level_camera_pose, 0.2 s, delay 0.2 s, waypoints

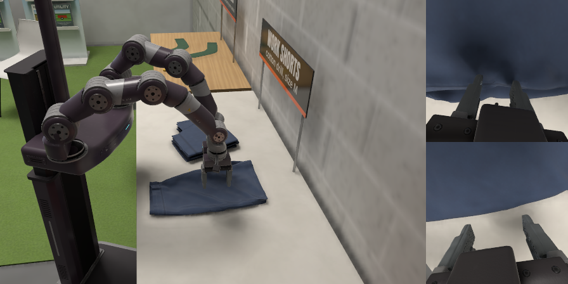R 33 925 1153, 1 100 0, 99 -1 16, 80. L 25 1007 1365, -1 100 1, -99 -1 -16, 46. Base. Camera 1857, 1 54 84, 100 -2 0
R508731538501600500599499516080 L506752591499600501401499484046 B500500500

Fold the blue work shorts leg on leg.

L506757591499600500401499483046
